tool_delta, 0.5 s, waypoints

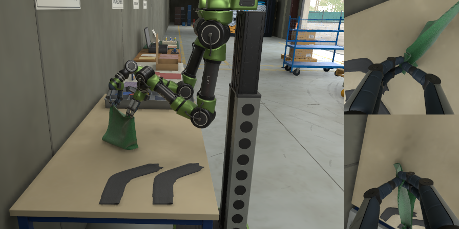R -328 528 1711, -17 98 -11, 81 20 55, 0, tips 0 -7 144, 12 0 146, -12 5 147. L -207 528 1533, -44 89 -14, 23 26 94, 0, tips 0 9 144, 12 -4 147, -12 -3 146. Base. Camera 1556, 1 32 95, 100 -2 0

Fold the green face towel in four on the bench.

R500566532500500500500t500526484i500479488m500476487 L452554514499494505501t500474485i500522487m500520489 B500500500
